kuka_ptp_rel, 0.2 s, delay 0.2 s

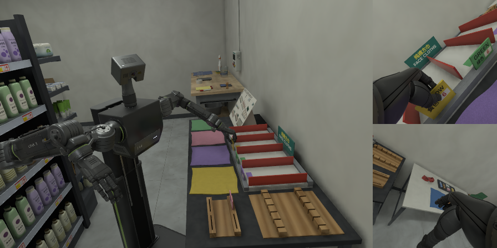R joints 67 112 -43 121 102 -72 16, 358 -441 377, 0 0 -100, 100 0 0, 81, tips 13 -10 103, 18 89 104, 3 90 105, -11 90 102, -24 88 86. L joints 99 115 -129 109 42 -17 46, 350 547 69, 21 -1 -98, -93 -30 -20, 0, tips 12 -35 104, 17 -46 105, 2 -44 105, -10 -42 102, -23 -42 92. Torso joints 744. Base. Camera 881 -773 782, -52 77 -37, 85 52 -10

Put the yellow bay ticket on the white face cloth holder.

L: PTP_REL {A1 1.03, A2 -0.03, A3 -1.44, A4 -0.58, A5 -0.86, A6 0.46, A7 0.43}
